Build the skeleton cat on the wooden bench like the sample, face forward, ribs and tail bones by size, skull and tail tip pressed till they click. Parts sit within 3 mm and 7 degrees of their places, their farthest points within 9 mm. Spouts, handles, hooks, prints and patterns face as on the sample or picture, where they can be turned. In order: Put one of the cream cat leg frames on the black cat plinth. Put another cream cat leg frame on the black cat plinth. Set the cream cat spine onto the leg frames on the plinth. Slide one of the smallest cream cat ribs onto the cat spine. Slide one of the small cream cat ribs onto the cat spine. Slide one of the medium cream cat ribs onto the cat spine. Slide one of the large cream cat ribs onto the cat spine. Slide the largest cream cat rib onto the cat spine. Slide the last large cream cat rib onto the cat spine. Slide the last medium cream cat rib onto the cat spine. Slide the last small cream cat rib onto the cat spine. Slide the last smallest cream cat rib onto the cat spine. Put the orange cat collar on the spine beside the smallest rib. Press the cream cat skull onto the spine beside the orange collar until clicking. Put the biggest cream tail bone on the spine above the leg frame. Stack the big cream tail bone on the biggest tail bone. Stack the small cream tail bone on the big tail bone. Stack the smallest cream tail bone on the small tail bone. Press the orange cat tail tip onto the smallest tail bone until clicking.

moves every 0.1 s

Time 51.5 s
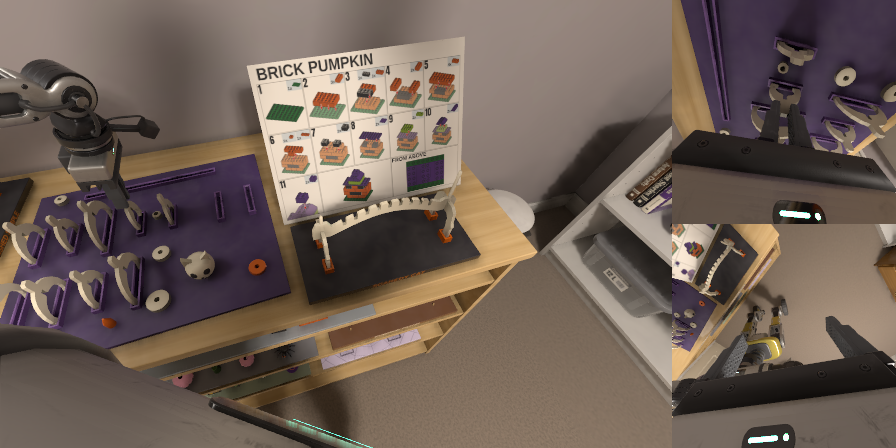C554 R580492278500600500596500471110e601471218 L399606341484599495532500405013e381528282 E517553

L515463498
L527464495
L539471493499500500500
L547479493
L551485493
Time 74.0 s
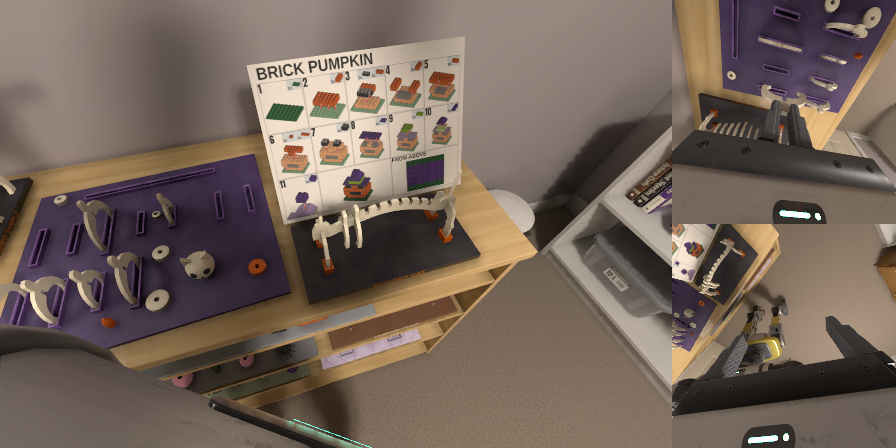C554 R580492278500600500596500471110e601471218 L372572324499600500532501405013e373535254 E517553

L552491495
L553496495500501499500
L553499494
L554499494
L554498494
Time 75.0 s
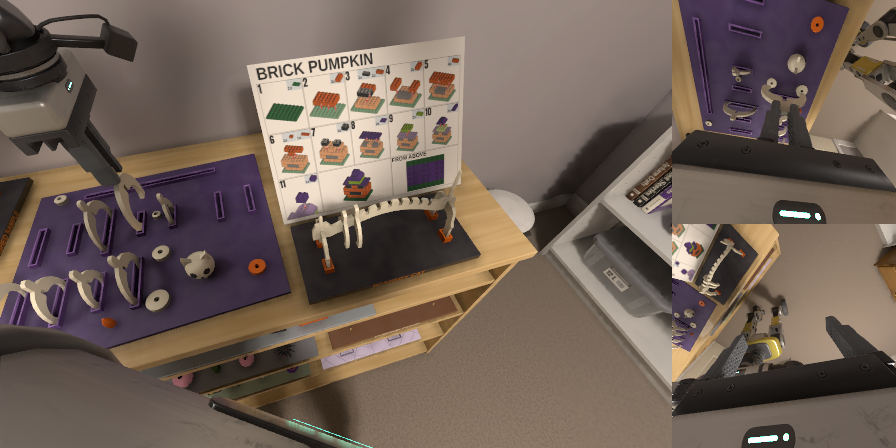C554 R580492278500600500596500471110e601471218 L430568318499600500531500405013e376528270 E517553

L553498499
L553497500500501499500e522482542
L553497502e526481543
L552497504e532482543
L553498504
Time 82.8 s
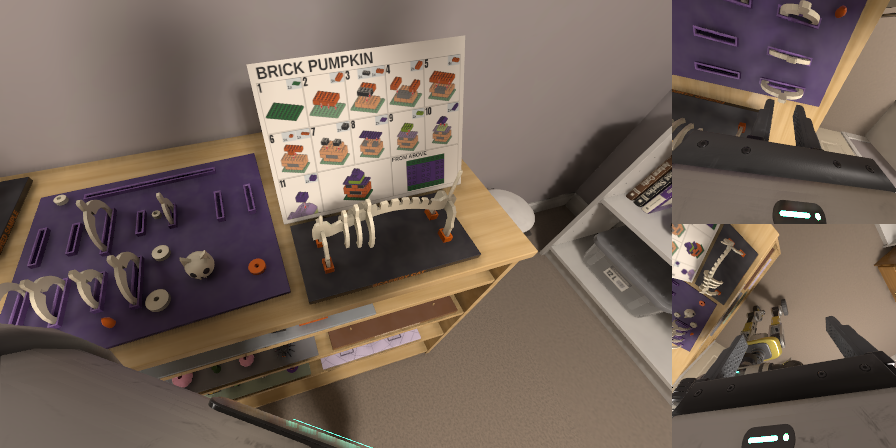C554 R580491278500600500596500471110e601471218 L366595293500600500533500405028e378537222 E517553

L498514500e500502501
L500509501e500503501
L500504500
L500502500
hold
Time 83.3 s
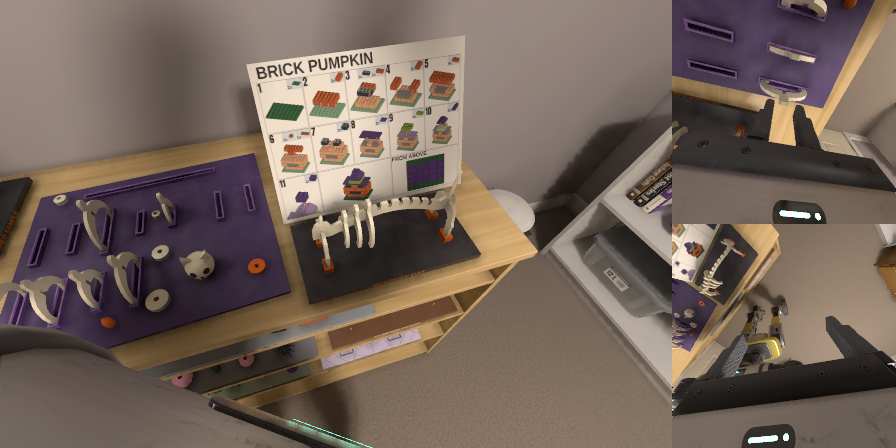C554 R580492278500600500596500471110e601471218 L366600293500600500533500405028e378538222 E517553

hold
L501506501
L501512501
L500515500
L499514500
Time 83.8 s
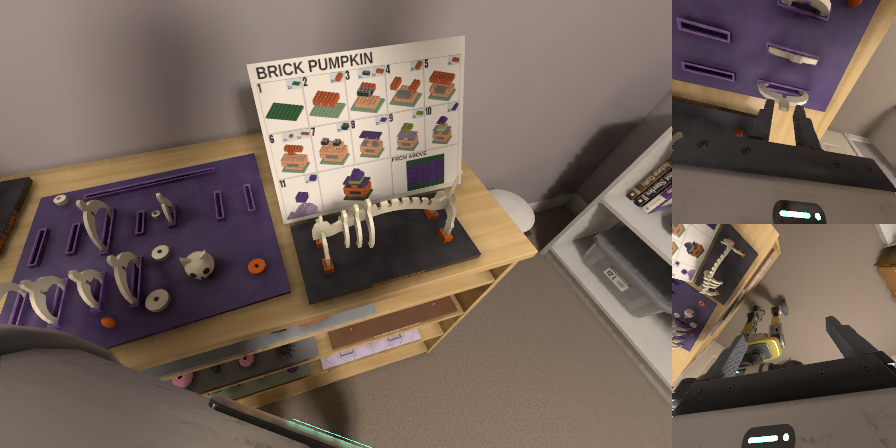C554 R580492278500600500596500471110e601471218 L366604293500600500533500405028e378538223 E517553

L500508500
hold
hold
L500500500500500500472
hold
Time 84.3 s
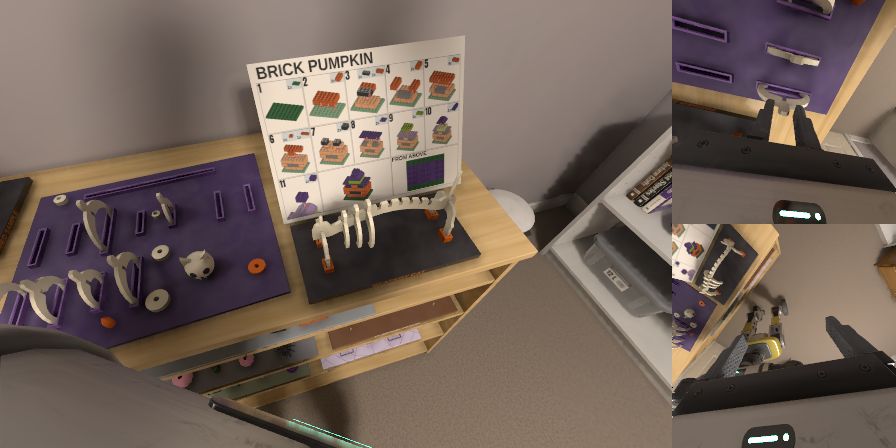C554 R580492278500600500596500471110e601471218 L366606293500600500532500405026e378538223 E517553

hold
hold
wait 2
L500492500
L500482500e501499497
L501469500e501498497
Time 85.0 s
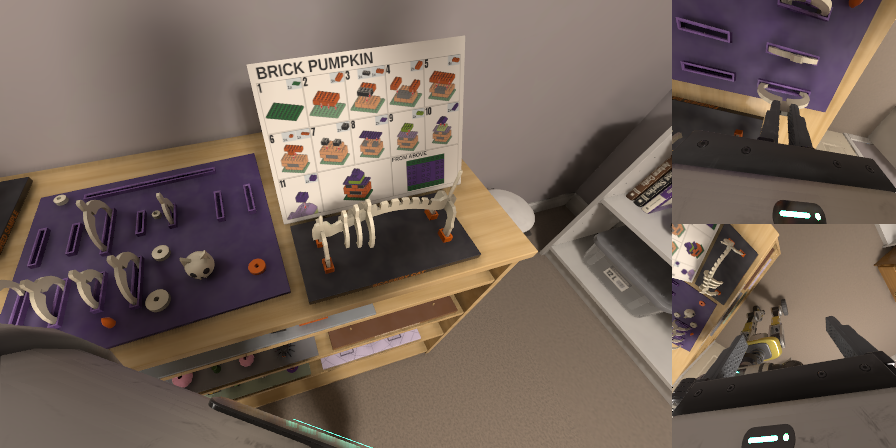C554 R580492278500600500596500471110e601471218 L366602293500600500532500405013e378538223 E517553

L502459500e500495499
L505452501e499493500
L509449502
L515450504e496479506
Re499501501 L522453505e497468506
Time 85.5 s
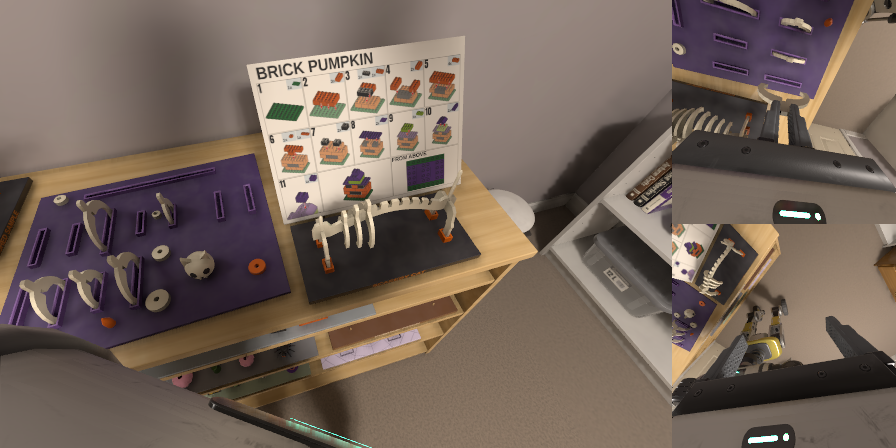C554 R580491278500600500596500471110e601471218 L370576294500600501533501405013e377532223 E517553

L533461508e498465507
L542471510500501499500e498471512
L548485512e497480516
L551496512
L552501512
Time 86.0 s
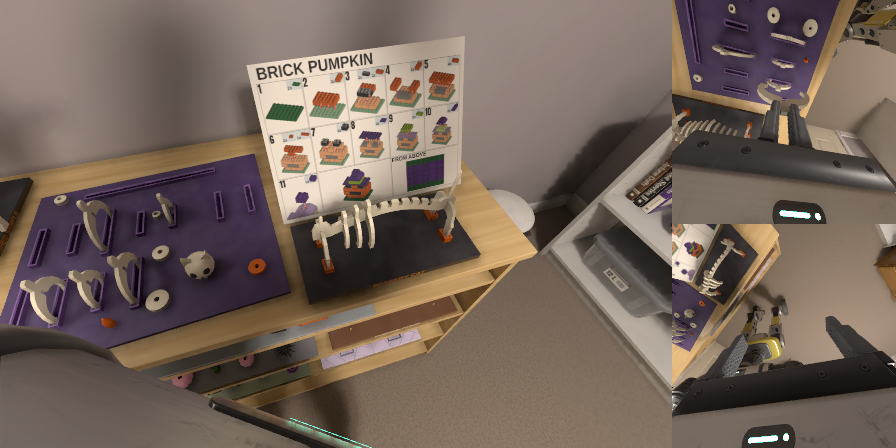C554 R580492278500600500596500471110e601471218 L393564300500600500532500405013e376519230 E517553

L552502513
L552502513
L552502512500501500500
L552501512
L552501512
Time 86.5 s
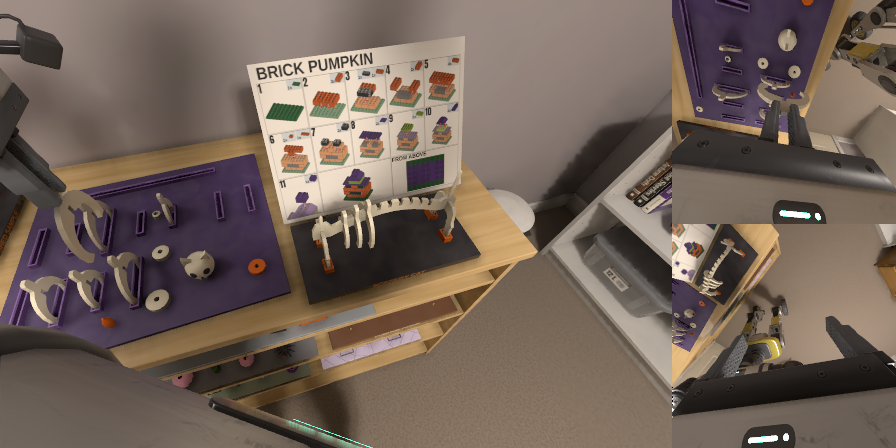C554 R580492278500600500596500471110e601471218 L422564306499600500531501405013e373521254 E517553

L552502512499500499500
L552502513
L552501513e526518565
L552501513e533513561
L552501512501501500500
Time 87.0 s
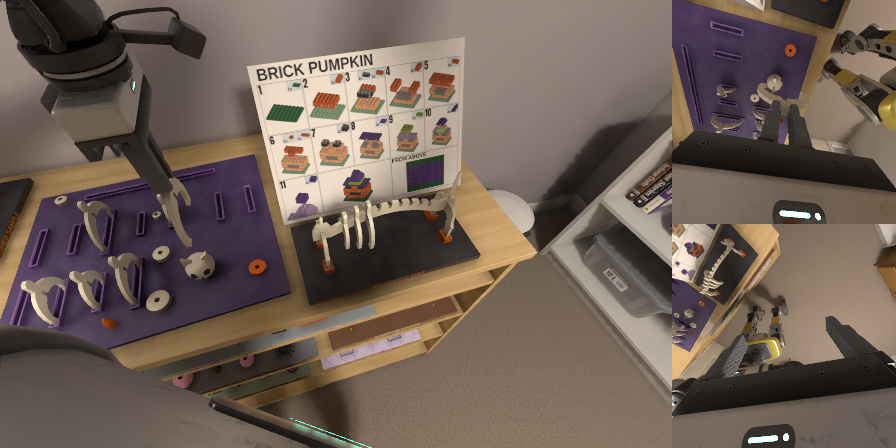C554 R580492278500600500596500471110e601471218 L450565313500600499531500405013e386531290 E517553

L552501512
L553502512e544499543
Re501499501 L552502512e542488535
L552501512e542484530
Re502500500 L552501512500501499500e545486525
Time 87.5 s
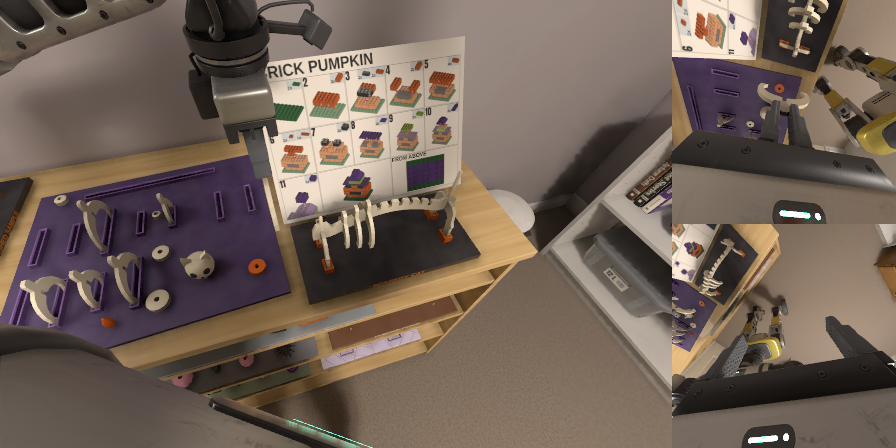C554 R580492278500600500596500471110e601471218 L479566320499600500530500405013e410529313 E517553

L552502513e548492522
L552502513e549496518
L552502512
L551503512
L544510511
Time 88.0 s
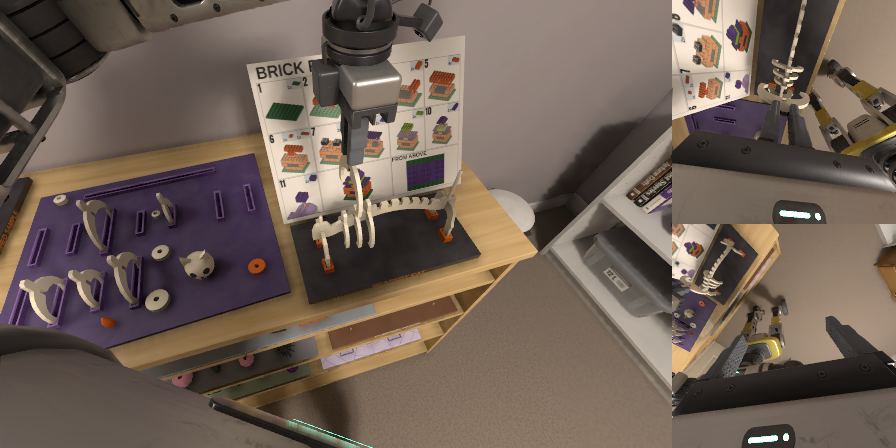C554 R580492278500600500596500471110e601471219 L508567327499600500529500404013e437526322 E517553

L534520508
L519530505
L507535503
L501529501
L500520500
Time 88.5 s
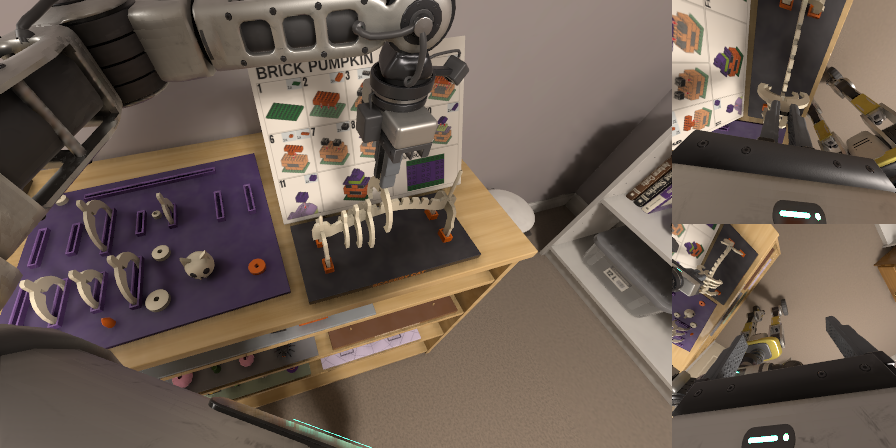C554 R580492278500600500596500471110e601471219 L518582329500600500529500404013e446532323 E517553

L500512500
L500506500
hold
hold
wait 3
L499504500
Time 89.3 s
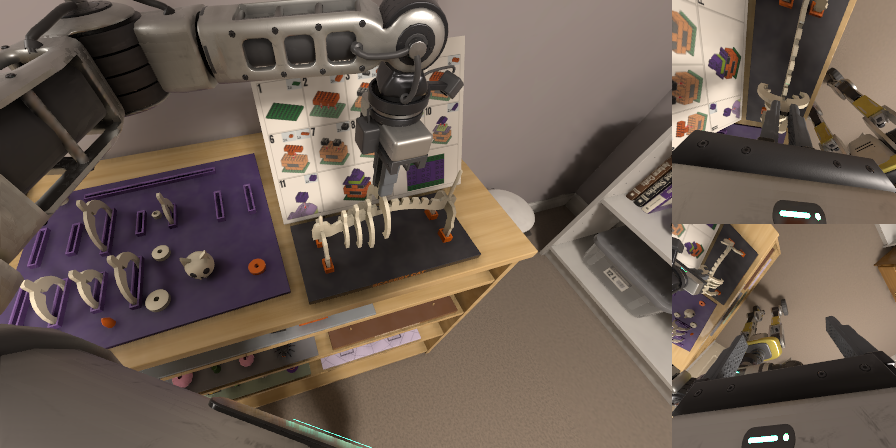C554 R580492278500600500596500471110e601471219 L518585329500600500529500404013e446534323 E517553

L499509499
L499511499
L500510500
L500511500
L500514500
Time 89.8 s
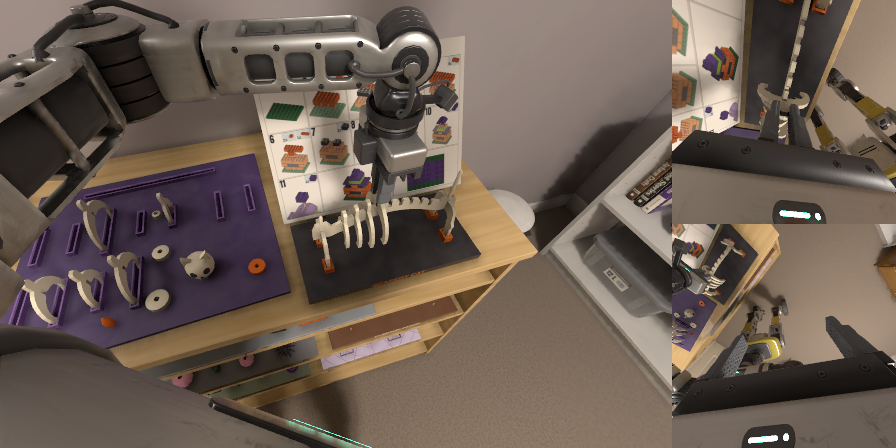C554 R580492278500600500596500471110e601471219 L517590329500600500529500404013e445537322 E517553

L500513500
L499511499
hold
L499502500500500500500
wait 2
L500500500500500500500
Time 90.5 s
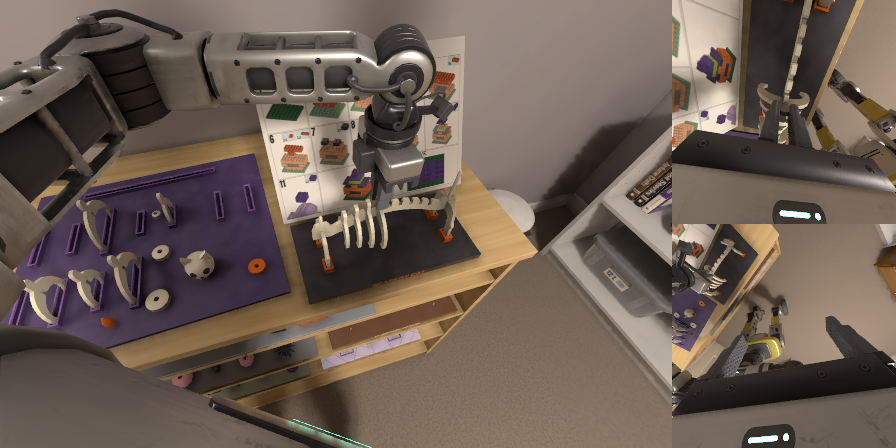C554 R580492278500600500596500471110e601471219 L517593329501600501529500404013e445538322 E517553

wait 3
L500500500500500500510
L500500500500500500509
hold
hold
L500497500
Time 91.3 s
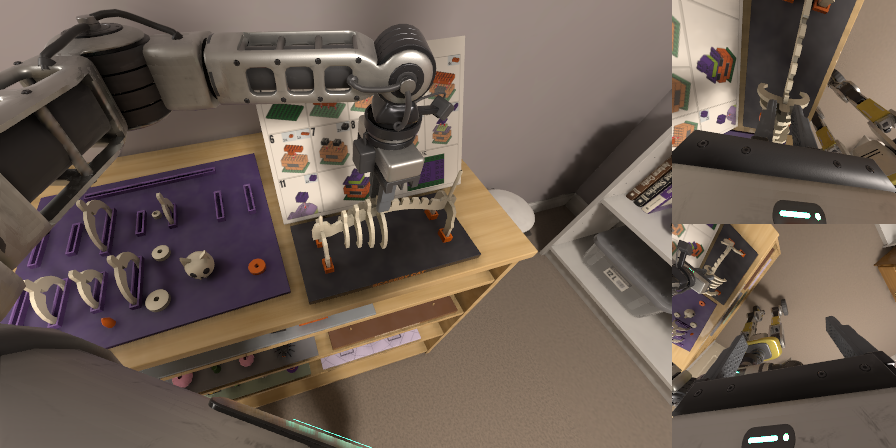C554 R580492278500600500596500471110e601471219 L517593329501600501529500404022e445538322 E517553

L499490500
L495484500
L485483501
L472487502500500501506
L458494502
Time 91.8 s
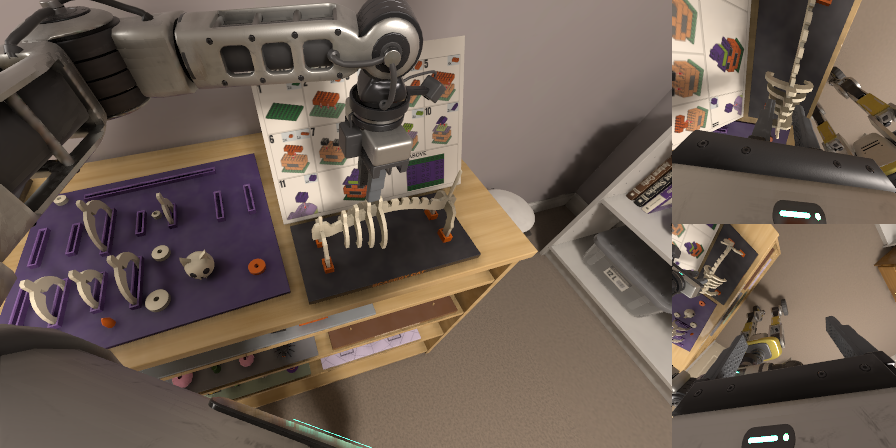C554 R580492278500600500596500471110e601471219 L510586330500600501529501404028e439535322 E517553

L449499503
L445501503
L445500503
L445500503500499500500
L445501503
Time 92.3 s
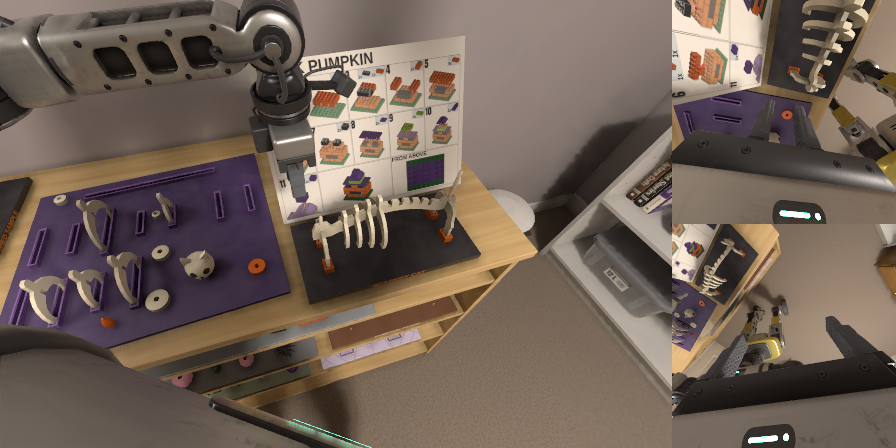C554 R580492278500600500596500471110e601471219 L481586331500600501530501404028e411534313 E517553

L445501503
L446501503
L446501503
L445501503499499501500
L445500503
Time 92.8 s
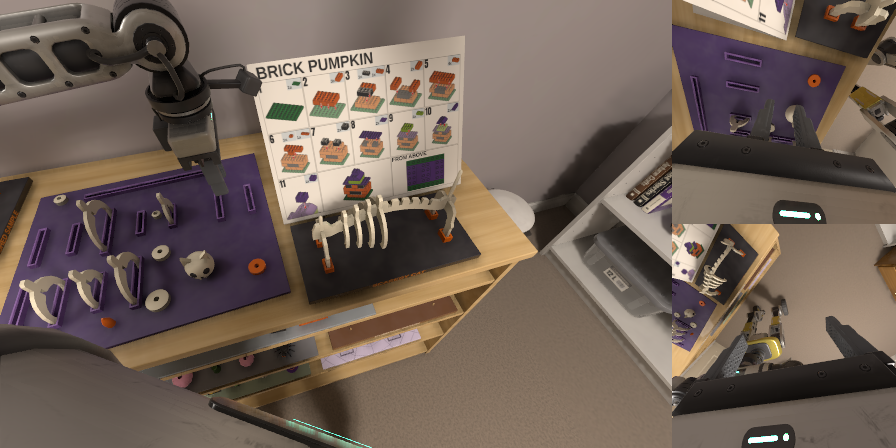C554 R580492278500600500596500471110e601471219 L450586333500600500530500405028e389532294 E517553

L445500503500499500500
L445501503
L445501503
L446500503
L445500503
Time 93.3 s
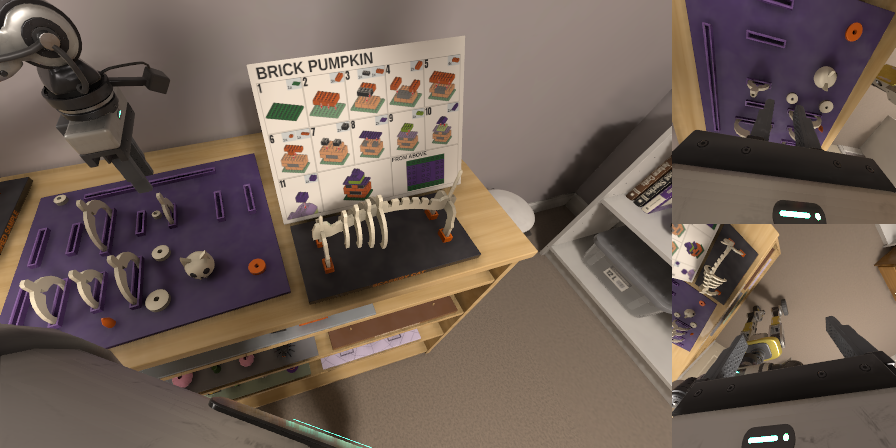C554 R580492278500600500596500471110e601471219 L420586334501600500531500405028e378529275 E517553

L445501504500499501500
L445501504
L446502503
L451507502
L462516502e498502495
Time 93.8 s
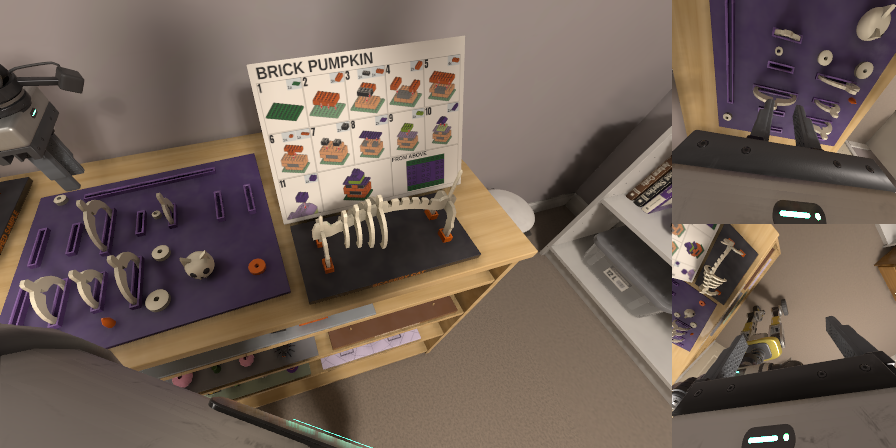C554 R580492278500600500596500471110e601471219 L390588336500600500532500405028e375526266 E517553

L475523501
L488522501
L497517500
L501510500
L501505501500499500500
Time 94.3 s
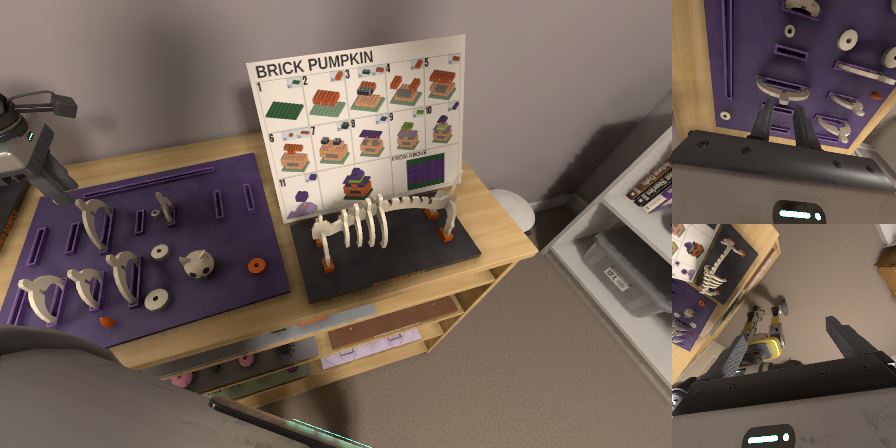C554 R580491278500600500596500471110e601471219 L384597336500600500532500405028e375527266 E517553

hold
hold
hold
L500506500
L500512500
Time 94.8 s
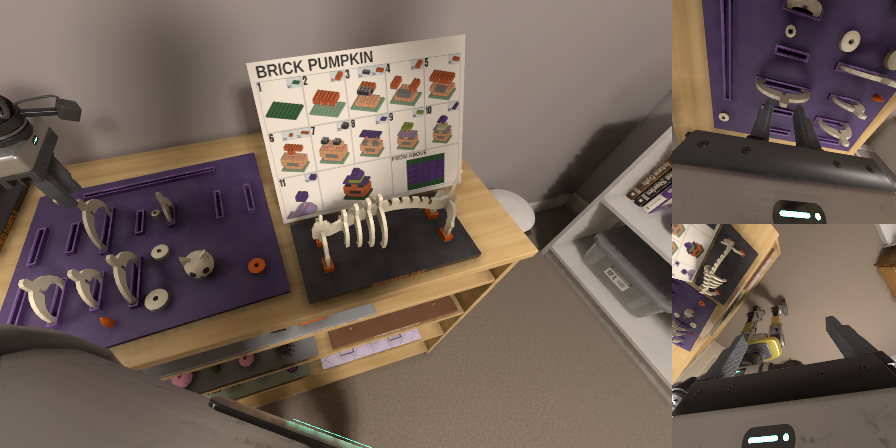C554 R580491278500600500596500471110e601471219 L384600336500600500533500406028e375527267 E517553

L500515500
L500514500
L500509500
hold
hold
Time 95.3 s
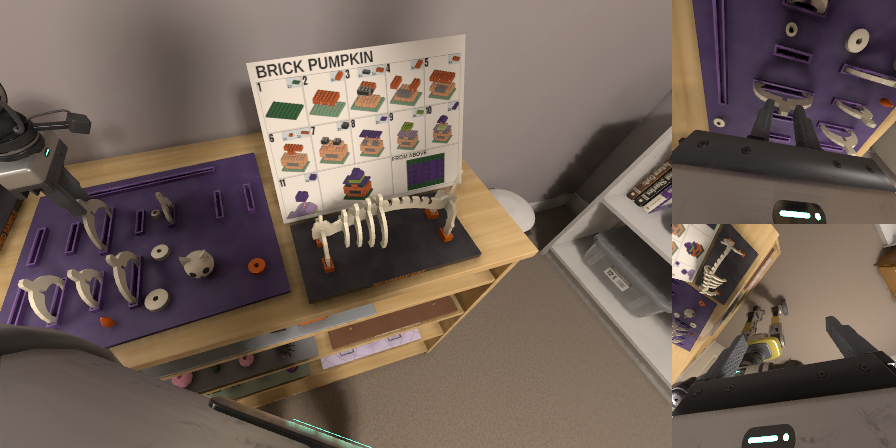C554 R580491278500600500596500471110e601471219 L384604336500600500533500405028e375528268 E517553

L500500500500499500472
hold
hold
hold
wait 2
L500491500
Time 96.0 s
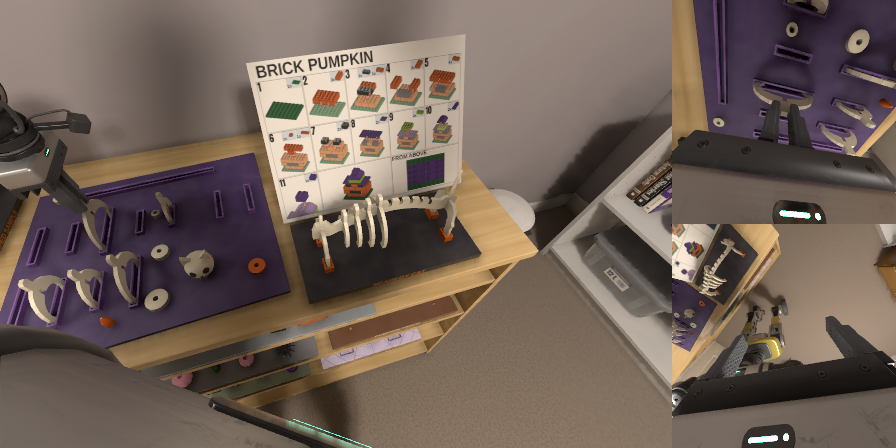C554 R580491278500600500596500471110e601471219 L384604336500600500533500406013e375528268 E517553

L502481500
L508470501
L516463502500501500500
L529465503
L542473505
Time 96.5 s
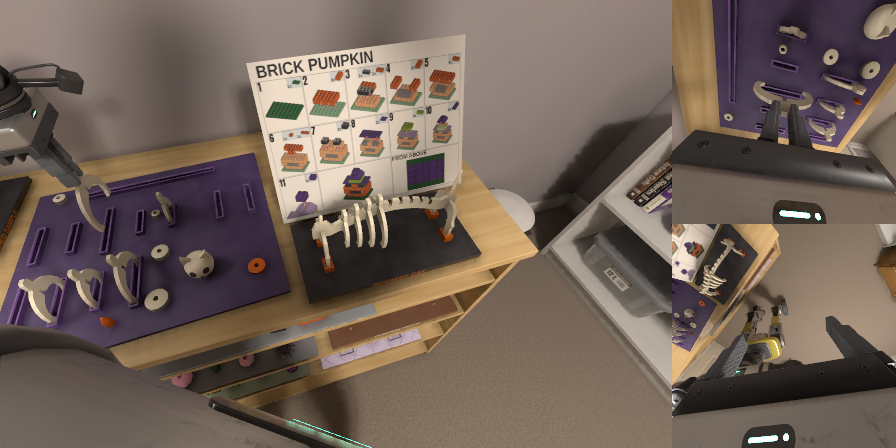C554 R580491278500600500596500471110e601471219 L394587337500600500533500406013e375527267 E517553

L550482507
L553488507
L553491506e510503527
Re502498499 L553492506500501500500e513501529
L553492506e515502532
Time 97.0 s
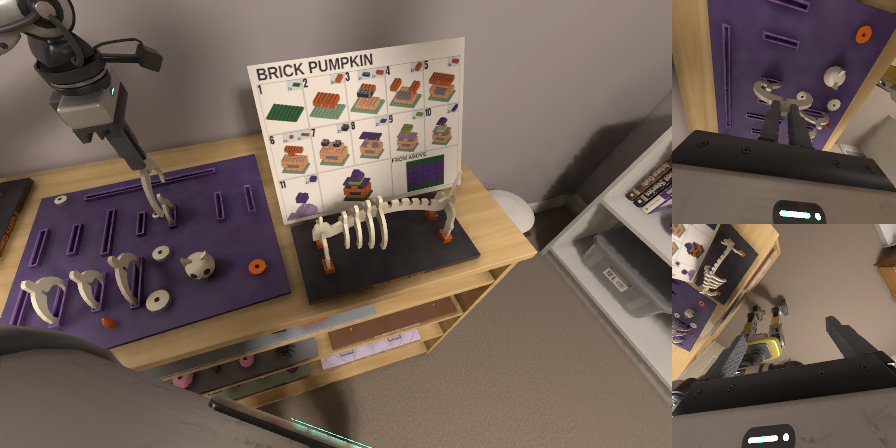C554 R580492278500600500596500471110e602471219 L423582341499600500532500405013e380530281 E517553

L553491506e518502533
L554492504500501499500
L554492502
L553491500
L553491498
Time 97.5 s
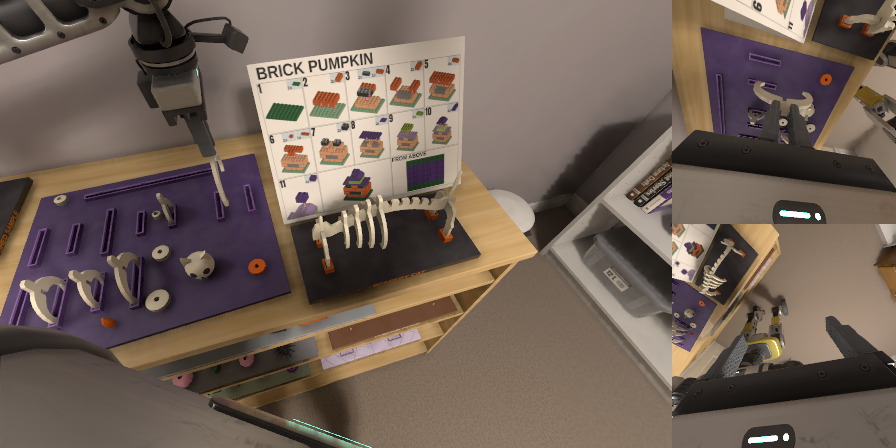C554 R580492278500600500596500471110e602471219 L452576342500600501531501405013e393530299 E517553

L554491496499501500500
L553491495e535496529
L553491493e536494525
L552492491
L552492490500501499500
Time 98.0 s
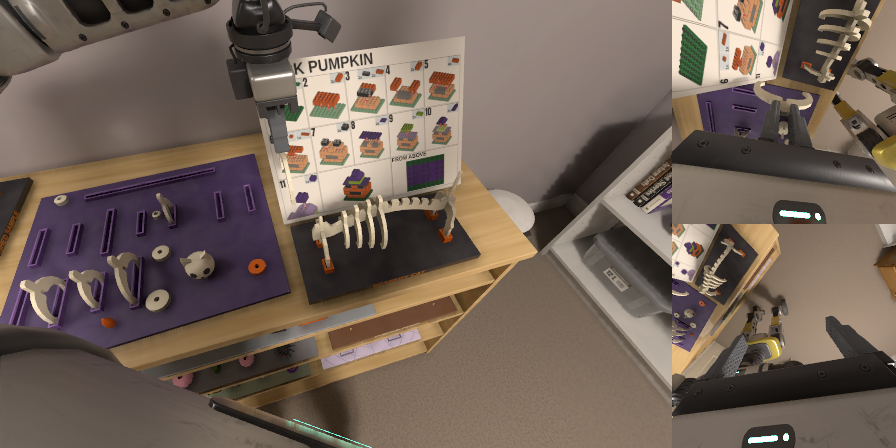C554 R580492278500600500596500471110e602471219 L482572339499600500530500405013e413529314 E517553

L553492490
L553491490
L552491489
L552492489501501500500
L550495490
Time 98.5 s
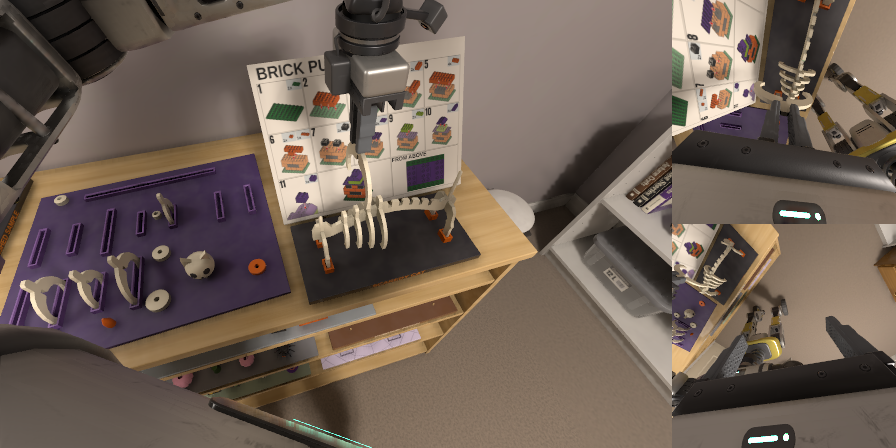C554 R580492278500600500596500471110e602471219 L511567333500600500529500404013e438526322 E517553

L541505492
L530517494
L516529497
L505536499
L500531500
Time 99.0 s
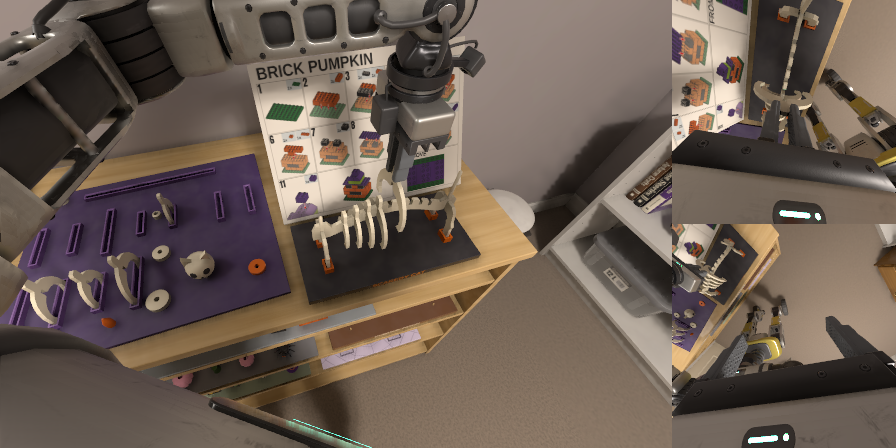C554 R580492278500600500596500471110e602471219 L522580330500600500529500404013e451531323 E517553

L499521500
L500511500
L500505500
L500502500
L500501500
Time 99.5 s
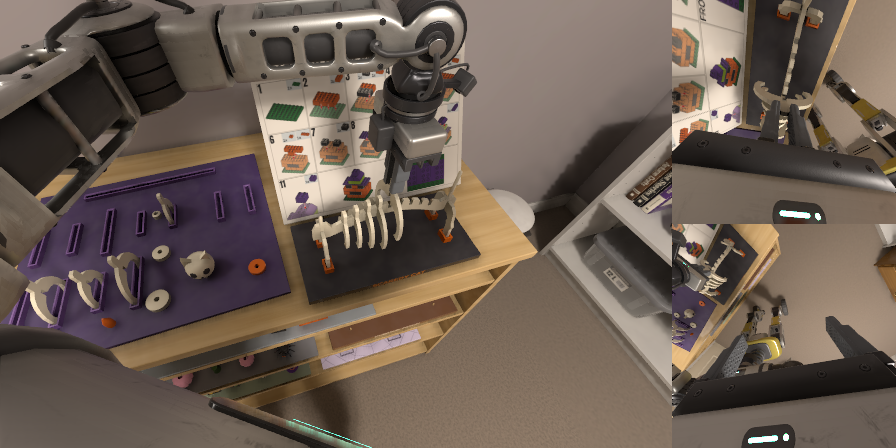C554 R580492278500600500596500471110e602471219 L522585331500600500529500404013e450534322 E517553

hold
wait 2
L500504500
L500509500500499499500
L500511500
L500510500
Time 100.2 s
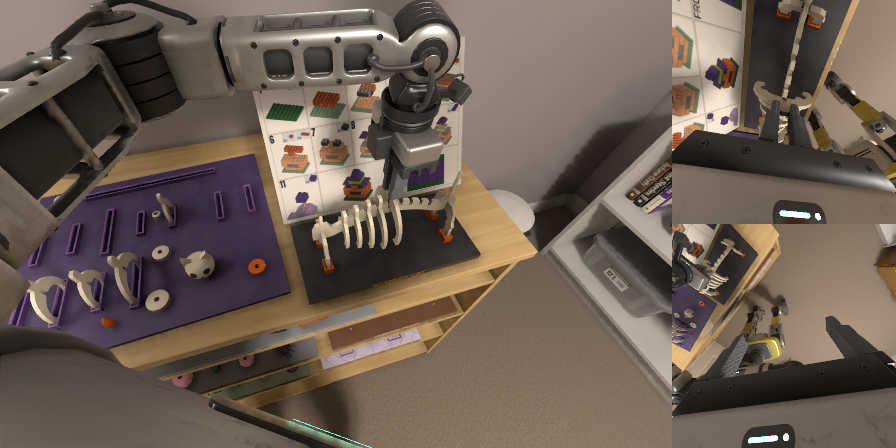C554 R580492278500600500596500471110e602471219 L522589330501600500530500404013e450536322 E517553

L500511500
L500512500
L500511500
L500508500
hold
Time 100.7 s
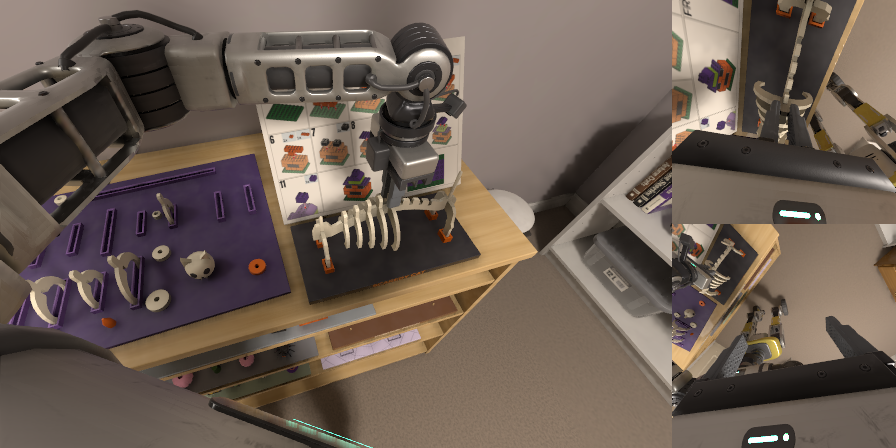C554 R580492278500600500596500471110e602471219 L522593331501600501530500404013e450538322 E517553

L500502500
L500501500
hold
hold
L500501500500500500510
L500501500500500500509
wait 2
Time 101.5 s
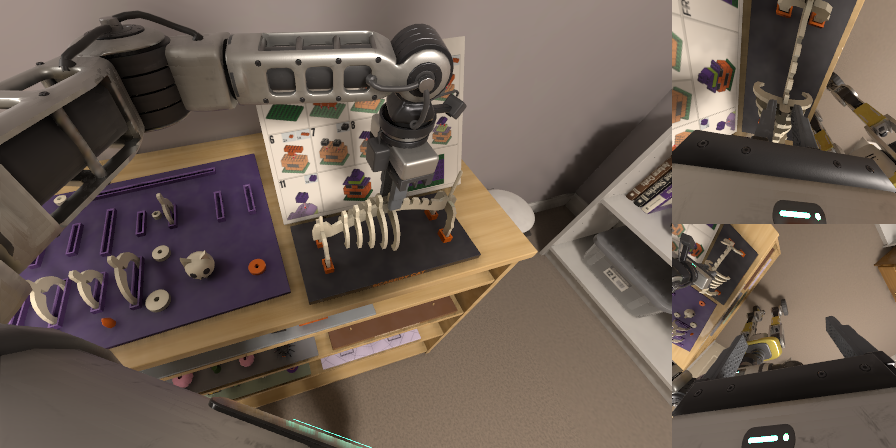C554 R580492278500600500596500471110e602471219 L522593331501600500530500405022e450538322 E517553

L499496500
L499488500
L495482499
L486482497
L472488495500500500506
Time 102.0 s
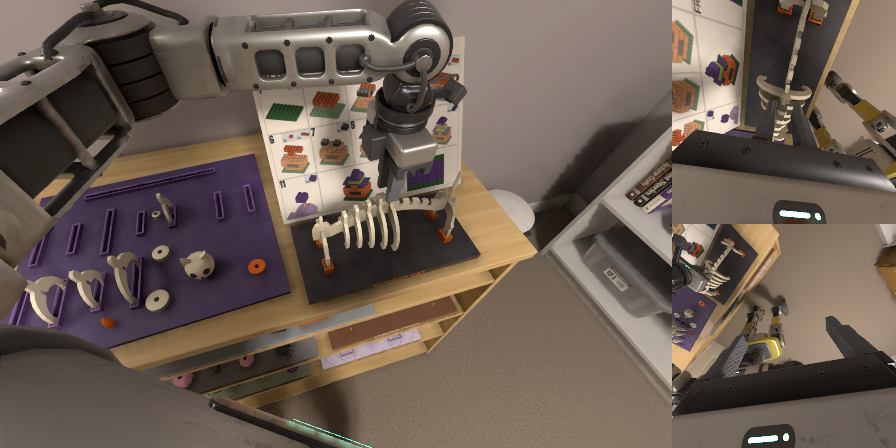C554 R580492278500600500596500471110e601471219 L519587330501600501530500404022e447535322 E517553

L460495492
L452500490
L449502490e451496490
Re498499499 L448502490499499501500e450496485
L448501490
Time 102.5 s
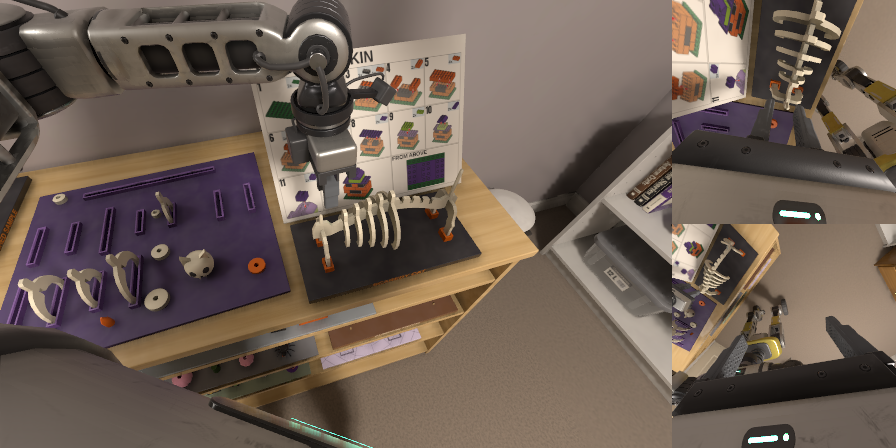C554 R580491278500600500596500471110e601471219 L493586325501600501530500405028e421533318 E517553

L448501490
L448502490
L448502490
L448502489
L449501490500499501500
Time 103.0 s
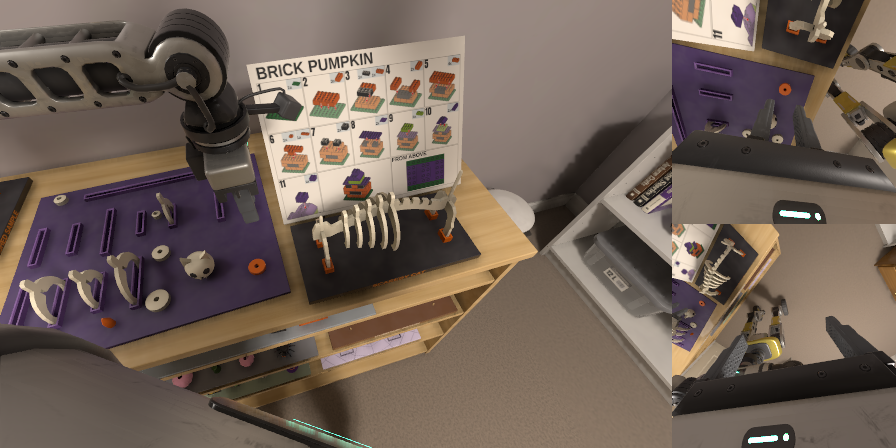C554 R580492278500600500596500471110e601471218 L464587319501600500530500405028e394533300 E517553

L449501490
L448501490
L448501490
L448502490
L448502490500499500500
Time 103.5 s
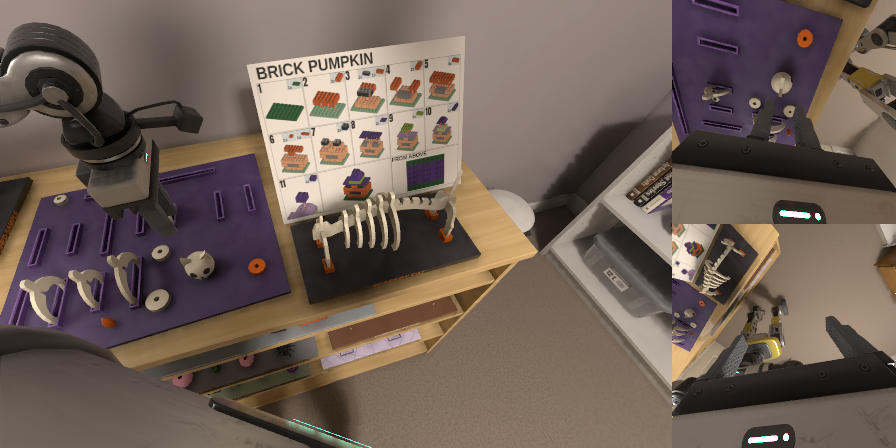C554 R580492278500600500596500471110e601471218 L436588313500600500531500405028e377528272 E517553

L448502490e487491446
L449504490e493494451
L457511492
L469520494
L482523497
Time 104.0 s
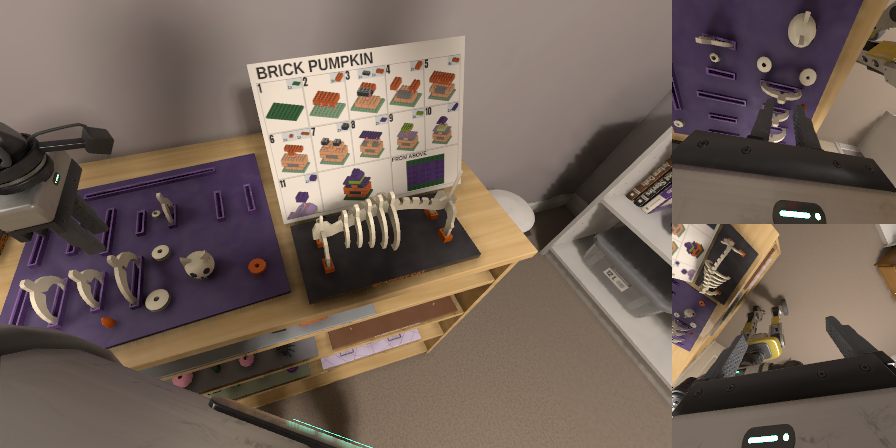C554 R580491278500600500596500471110e601471218 L412593309501600500532500405028e373524249 E517553

L493520499
L498514500
L500508500
hold
L501501500
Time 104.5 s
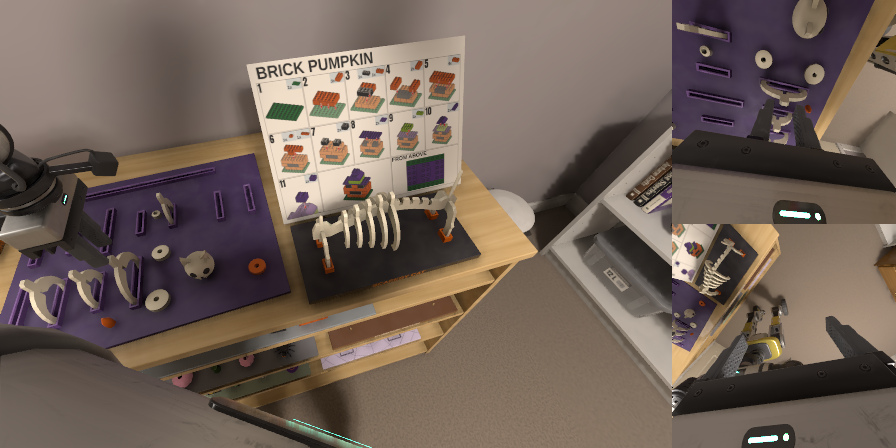C554 R580492278500600500596500471110e601471218 L410600308500600500532500405028e373524249 E517553

hold
hold
L500500500
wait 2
L500506500
L500512499
L499515499
